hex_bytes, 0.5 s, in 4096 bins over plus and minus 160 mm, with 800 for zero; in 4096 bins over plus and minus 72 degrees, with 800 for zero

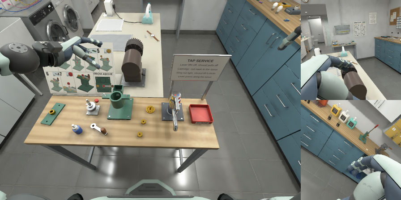R 373 181 298, 8 98 18, 98 -5 -18, 65, tips 13 0 104, 20 78 105, 5 77 105, -8 33 56. L -181 271 399, 73 64 24, 10 24 -97, 81, tips 13 11 103, 20 -89 104, 5 -89 105, -8 -34 55. Base. Head 0 53. Camera 645, 0 80 60, 100 0 0

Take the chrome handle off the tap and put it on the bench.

7CD51DA248AE6084B145080081A80280C7F27FF7FF7EF8008028107FC7FC7FF7FE800800800000800800800800800800800800800800800800800800800800800
